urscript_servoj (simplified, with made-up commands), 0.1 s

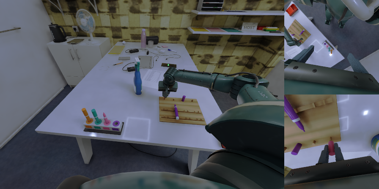R joints 60 64 -74 84 60 -67 60, 524 -466 59, 28 -21 -94, 58 81 -1, 18. L joints 156 0 -99 58 -26 115 -112, 287 -31 613, 0 0 -100, 0 100 0, 110. Torso joints 379. Base. Head -30 41. Camera 103 -42 555, 66 -37 -66, -49 -87 0
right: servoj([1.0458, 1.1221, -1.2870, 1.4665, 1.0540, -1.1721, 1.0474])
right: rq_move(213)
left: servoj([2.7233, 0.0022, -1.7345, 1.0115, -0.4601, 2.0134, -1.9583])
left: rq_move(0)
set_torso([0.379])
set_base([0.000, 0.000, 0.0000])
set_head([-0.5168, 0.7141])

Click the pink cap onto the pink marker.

right: servoj([1.1110, 1.1521, -1.2475, 1.5367, 1.0807, -1.2884, 1.0319])
right: rq_move(254)
set_base([0.000, 0.000, 0.0001])
